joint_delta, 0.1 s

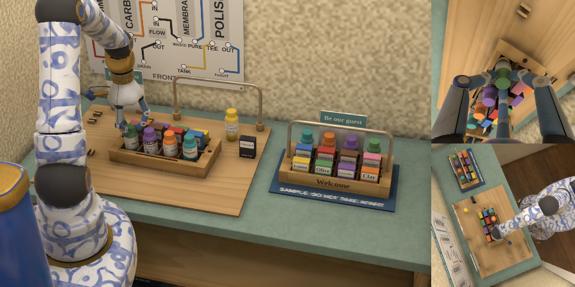R joints -16 27 -11 108 6 47 4, 495 50 110, -1 -1 -100, 100 -5 -1, 28, tips 0 -22 147, 18 11 146, -19 11 146. Torso joints 536. Base. Camera -830 -599 1091, 78 24 -58, 27 -96 -3

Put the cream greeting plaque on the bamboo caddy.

R499491499497498511502501t500500500i500500500m500499500
